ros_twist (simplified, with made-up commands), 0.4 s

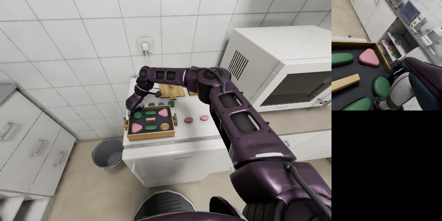R 507 63 55, 0 0 -100, -45 89 0, 30, tips 13 9 104, 13 67 105, 5 37 55, -8 35 48, -18 34 44. Base. Camera 128 -14 515, 63 -11 -77, -17 -99 0

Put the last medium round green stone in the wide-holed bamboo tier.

twist: {linear: {x: 0.013, y: -0.077, z: 0.116}, angular: {x: 0.00, y: 0.00, z: -0.30}}
gripper: {position: 0.035}
thumb: {thumb_x: 0.000, thumb_y: -0.008, thumb_z: 0.000}
index: {index_x: 0.000, index_y: 0.007, index_z: 0.000}
middle: {middle_x: 0.000, middle_y: 0.000, middle_z: 0.010}
ring: {ring_x: 0.000, ring_y: 0.000, ring_z: 0.009}
little: {little_x: -0.002, little_y: 0.000, little_z: 0.008}
cmd_vel: {linear: {x: 0.000, y: 0.000}, angular: {z: 0.000}}
